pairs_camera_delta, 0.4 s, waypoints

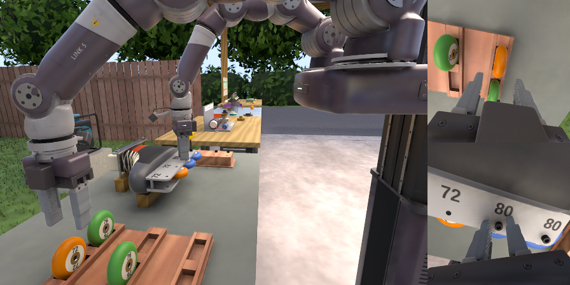R -101 41 779, 2 97 25, -29 -23 93, 26. L -268 140 429, 2 97 25, -98 -3 20, 52. Base. Camera 353, -2 -97 -25

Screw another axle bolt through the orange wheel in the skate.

R: position x=+4 y=-16 z=+7 rotation rx=+0.0 ry=-0.2 rz=-0.1 grip=+6 | L: position x=+1 y=+1 z=+1 | base forward=+1 left=+0 turn_left=+0.0
